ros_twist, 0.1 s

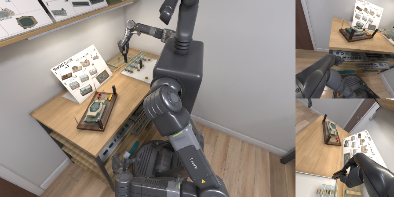R 458 -478 216, 0 0 -100, 51 86 0, 4, tips 15 33 124, 16 60 125, 6 44 66, -10 41 59, -20 38 54. L 153 257 55, -21 -72 -66, -97 9 21, 96, tips 15 12 123, 21 -106 124, 4 -106 125, -13 -107 122, -28 -104 102. Base. Camera -35 551 804, 20 -69 -70, -96 -28 1

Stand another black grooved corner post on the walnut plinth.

right_twist: {linear: {x: 0.000, y: 0.000, z: 0.000}, angular: {x: 0.00, y: 0.00, z: 0.00}}
right_gripper: {position: 0.000}
right_thumb: {thumb_x: 0.000, thumb_y: 0.000, thumb_z: 0.000}
right_index: {index_x: 0.000, index_y: 0.000, index_z: 0.000}
right_middle: {middle_x: 0.000, middle_y: 0.000, middle_z: 0.000}
right_ring: {ring_x: 0.000, ring_y: 0.000, ring_z: 0.000}
right_little: {little_x: 0.000, little_y: 0.000, little_z: 0.000}
left_twist: {linear: {x: 0.000, y: 0.000, z: 0.000}, angular: {x: 0.00, y: 0.00, z: 0.00}}
left_gripper: {position: 0.096}
left_thumb: {thumb_x: 0.000, thumb_y: 0.000, thumb_z: 0.000}
left_index: {index_x: 0.000, index_y: 0.000, index_z: 0.000}
left_middle: {middle_x: 0.000, middle_y: 0.000, middle_z: 0.000}
left_ring: {ring_x: 0.000, ring_y: 0.000, ring_z: 0.000}
left_little: {little_x: 0.000, little_y: 0.000, little_z: 0.000}
cmd_vel: {linear: {x: -0.009, y: 0.006}, angular: {z: 0.40}}
